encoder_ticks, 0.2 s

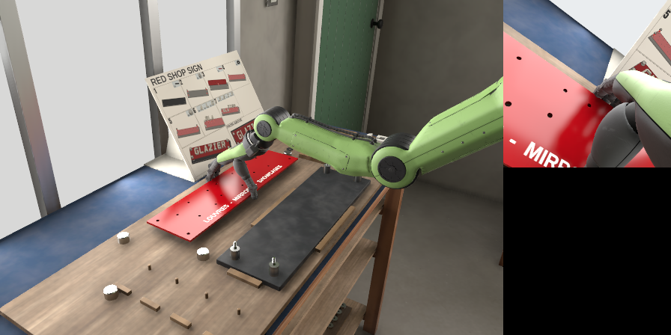R joints 41 0 57 -61 0, 707 -151 27, 1 0 -100, 100 0 1, 96, tips 15 -22 118, 21 115 119, 4 112 122, -13 114 117. Torso joints 739. Base. Camera 138 633 579, 48 -75 -45, -84 -55 1
2519,2045,2701,1350,2048,96,15,-22,118,21,115,119,4,112,122,-13,114,117,739,0,0,2048

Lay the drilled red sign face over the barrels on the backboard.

2521,2045,2700,1344,2048,96,16,2,124,20,96,125,4,104,124,-13,112,118,739,0,0,2048
